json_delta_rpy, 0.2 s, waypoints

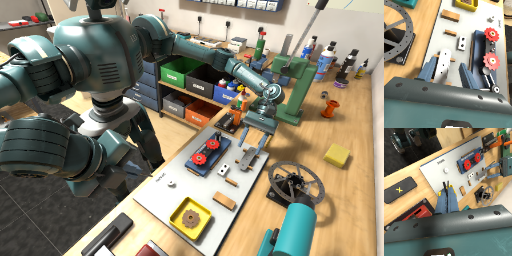R 430 -251 209, 1 57 -82, 21 80 56, 3. L 579 120 72, -1 -71 -71, -100 -1 1, 54. Base. Camera 678 -404 557, -42 65 -64, 82 57 3

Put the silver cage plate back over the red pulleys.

{"right": {"position": {"x": -0.1, "y": -0.9, "z": -0.4}, "rotation": {"roll": -0.5, "pitch": -0.1, "yaw": 0.3}, "grip": 0.00}, "left": {"position": {"x": 8.9, "y": 10.4, "z": -6.8}, "rotation": {"roll": -0.5, "pitch": -0.5, "yaw": -1.5}}, "base": {"forward": 0.3, "left": 0.0, "turn_left": 0.0}}
